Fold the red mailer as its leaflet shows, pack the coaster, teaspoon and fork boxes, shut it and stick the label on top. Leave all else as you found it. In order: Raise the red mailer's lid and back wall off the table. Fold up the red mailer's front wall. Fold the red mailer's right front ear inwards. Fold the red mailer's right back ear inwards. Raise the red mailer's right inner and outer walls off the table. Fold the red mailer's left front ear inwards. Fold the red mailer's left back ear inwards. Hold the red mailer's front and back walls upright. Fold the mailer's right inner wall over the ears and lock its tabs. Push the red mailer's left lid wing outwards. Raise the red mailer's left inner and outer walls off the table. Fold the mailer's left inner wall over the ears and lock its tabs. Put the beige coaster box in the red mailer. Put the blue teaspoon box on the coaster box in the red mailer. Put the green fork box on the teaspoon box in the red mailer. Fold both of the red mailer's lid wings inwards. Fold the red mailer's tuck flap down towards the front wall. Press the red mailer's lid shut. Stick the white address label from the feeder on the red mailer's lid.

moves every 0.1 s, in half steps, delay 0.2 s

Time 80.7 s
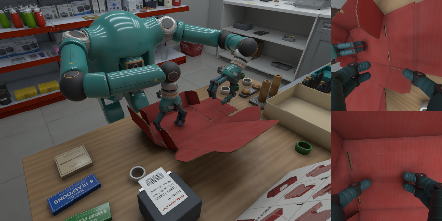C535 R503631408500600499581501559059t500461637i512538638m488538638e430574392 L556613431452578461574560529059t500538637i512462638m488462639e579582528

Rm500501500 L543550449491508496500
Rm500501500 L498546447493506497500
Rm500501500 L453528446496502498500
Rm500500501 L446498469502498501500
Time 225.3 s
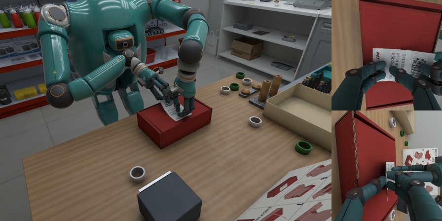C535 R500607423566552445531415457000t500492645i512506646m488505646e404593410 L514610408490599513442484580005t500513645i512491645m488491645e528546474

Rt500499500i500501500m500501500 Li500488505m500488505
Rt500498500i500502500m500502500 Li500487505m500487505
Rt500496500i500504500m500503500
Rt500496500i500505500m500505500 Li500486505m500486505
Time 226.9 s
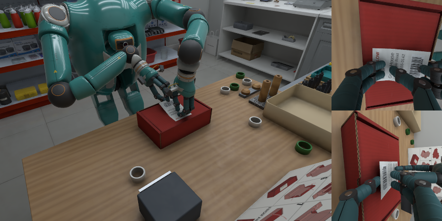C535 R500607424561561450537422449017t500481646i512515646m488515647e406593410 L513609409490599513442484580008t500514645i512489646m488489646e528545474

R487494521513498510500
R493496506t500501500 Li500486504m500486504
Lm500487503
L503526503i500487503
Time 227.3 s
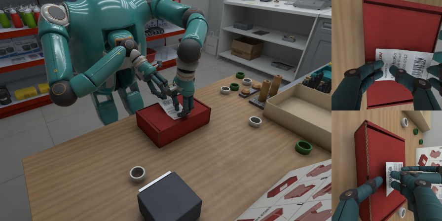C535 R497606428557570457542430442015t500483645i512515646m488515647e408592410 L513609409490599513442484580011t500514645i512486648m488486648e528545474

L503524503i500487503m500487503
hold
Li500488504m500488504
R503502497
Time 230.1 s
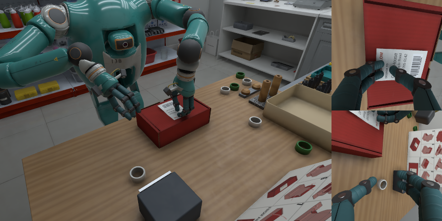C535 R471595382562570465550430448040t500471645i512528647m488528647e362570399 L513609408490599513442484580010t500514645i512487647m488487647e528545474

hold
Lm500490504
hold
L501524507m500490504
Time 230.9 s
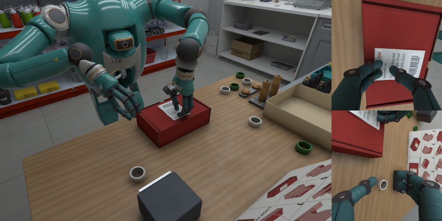C535 R471595382562570466550430448040t500471645i512528647m488528647e362570399 L512608410491599512442485580015t500514645i512482649m488482649e530545475

L471516544i500502500m500502500
L472514542i500504499m500504499
L472512542i500505499m500506499
L472512541i500506498m500507499
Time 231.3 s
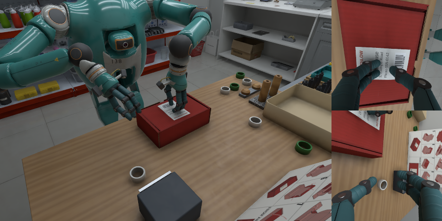C535 R471595382562570466550430448040t500471645i512528647m488528647e362570399 L507608418491599512442485580018t500514645i512479649m488479649e536545480

R500502500 L473508539i500505499m500505499
L477506536i500504499m500504499
L486502522i500502499m500502499
Li500501499m500501499
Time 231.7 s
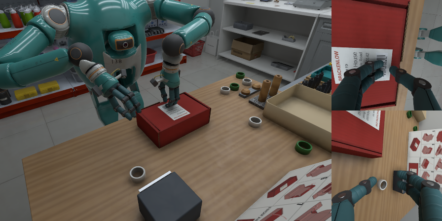C535 R471595382562570465550430448040t500471645i512528647m488528647e362570399 L501609426491599514442484580011t500514645i512486648m488486648e540546483

hold
hold
L513464505500498500500t500501500i500498500m500498500
L530430510500494500500t500504500i500496500m500496500
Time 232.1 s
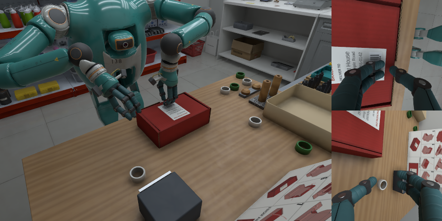C535 R471595382562570465550430448040t500471645i512528647m488528647e362570399 L500609428490599514442483580009t500514646i512488647m488488647e541546484

L549438518499492502500
L562470523502490501500t500503500i500496500m500496500
L567484526502490501500t500503500i500496500m500496500
L568488524500490500500t500504500i500496500m500496500
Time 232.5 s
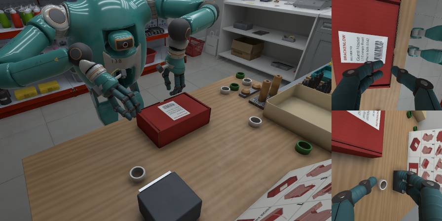C535 R471595382562570465550430448040t500471645i512528647m488528647e362570399 L507598431489599513439483577016t500517646i512484647m488485647e545541489

L567488526500488500500t500504500i500496500m500496500
L567488526502488501500t500504500i500497500m500496500e526486541
L567488526502490501500t500504500i500496500m500496500
L568488524500488500500i500496500m500496500
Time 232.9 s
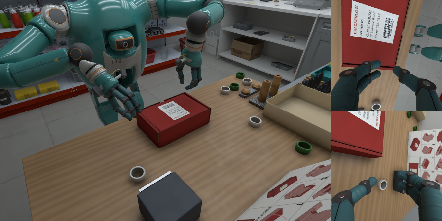C535 R471595382562570466550430448040t500471645i512528647m488528647e362570399 L522595436488599512432483572024t500521646i512480647m488480647e552539498

L567488526501488498500t500504500i500495500m500496500
L567488526501490498500m500496500
L558488522500492500500t500504500i500496500m500496500
L547492517500492500500
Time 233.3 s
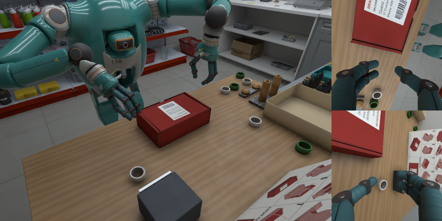C535 R471595382562570466550430448040t500471645i512528647m488528647e362570399 L537592442487598512426483565033t500526646i512475647m488475647e557537507

L527496509
hold
L500500500
hold
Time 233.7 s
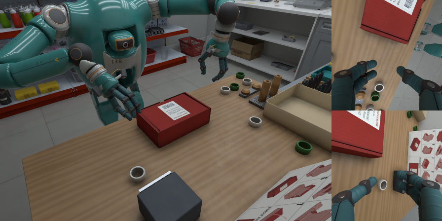C535 R471595382562570466550430448040t500471645i512528647m488528647e362570399 L545590445487598511424483562040t500529646i512472647m488472647e559536513

hold
hold
hold
hold
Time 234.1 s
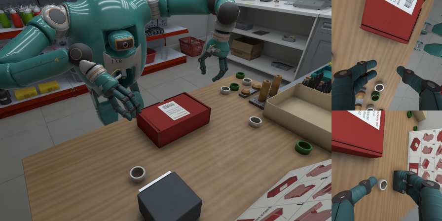C535 R471595382562570466550430448040t500471645i512528647m488528647e362570399 L545590445487599511424483562040t500529646i512472647m488472647e559536513

hold
hold
hold
hold
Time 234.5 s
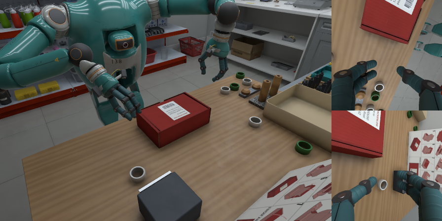C535 R471595382562570466550430448040t500471645i512528647m488528647e362570399 L545590445487599511424483562040t500529646i512472647m488472647e559536513

done
